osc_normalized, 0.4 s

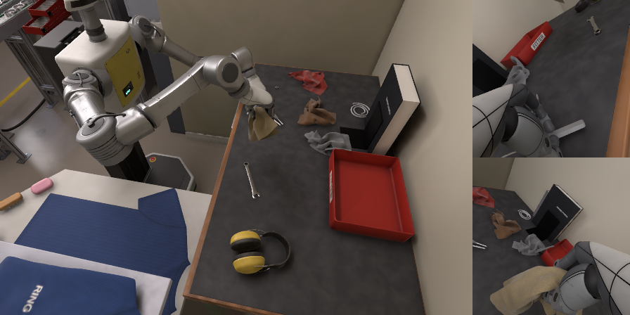R 716 -227 1202, 0 0 -100, 93 36 0, 0, tips 19 50 132, 25 60 135, 6 58 134, -11 56 130. L 661 121 953, 3 3 -100, -79 61 0, 0, tips 18 -40 123, 19 -62 124, 7 -49 67, -11 -46 60. Base. Camera 788 -873 1820, -14 61 -78, 98 21 -1

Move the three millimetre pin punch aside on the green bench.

[0.000, 0.000, 0.000, 0.000, 0.000, 0.000, 1.00, 0.000, 0.000, 0.000, 0.000, 0.000, 0.000, 0.000, 0.000, 0.000, 0.000, 0.000, 0.000, -0.070, 0.092, -0.014, -0.032, 0.019, 0.383, 1.00, 0.000, 0.006, 0.006, 0.000, 0.000, 0.000, 0.000, 0.000, 0.000, 0.000, 0.000, 0.000, 0.000, 0.000, 0.000]
